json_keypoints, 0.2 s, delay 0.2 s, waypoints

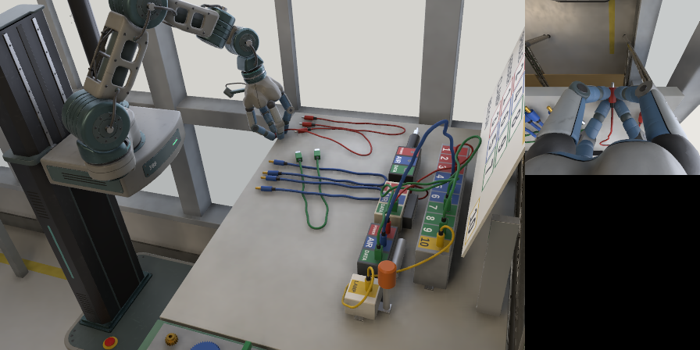R 422 215 876, 25 0 -97, 68 71 18, 16, tips 0 -18 157, 18 0 157, 0 17 157, -17 0 157. Base. Camera 938 -900 1634, -37 72 -59, 92 38 -12
{"arm": {"points": [392.0, 215.3, 991.9, 410.0, 202.8, 872.6, 434.3, 228.0, 879.0], "thumb": [0.0, -17.6, 156.8], "index": [17.7, 0.0, 156.7], "middle": [0.0, 17.0, 156.6], "ring": [-17.5, 0.0, 156.9]}, "base": [0.0, 0.0, 0.000]}

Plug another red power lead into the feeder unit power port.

{"arm": {"points": [359.5, 214.6, 974.1, 409.8, 202.1, 864.4, 431.1, 226.9, 877.0], "thumb": [0.0, -17.4, 156.5], "index": [17.5, 0.0, 156.3], "middle": [0.0, 16.4, 156.4], "ring": [-16.8, 0.0, 156.7]}, "base": [0.2, 0.0, 0.000]}
